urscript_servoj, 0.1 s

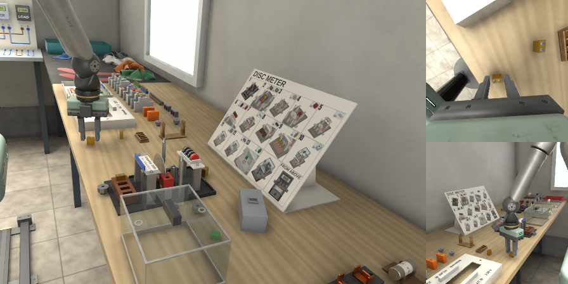R joints -3 17 18 136 -11 28 -40, 364 114 28, 0 0 -100, 94 -34 0, 32. Torso joints 470. Base. Camera 229 -834 414, 49 79 -38, 87 -49 10
servoj([-0.0546, 0.3020, 0.3108, 2.3747, -0.1993, 0.4877, -0.6950])
rq_move(181)
set_torso([0.470])
set_base([0.000, 0.000, 0.0000])

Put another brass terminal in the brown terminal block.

rq_move(230)
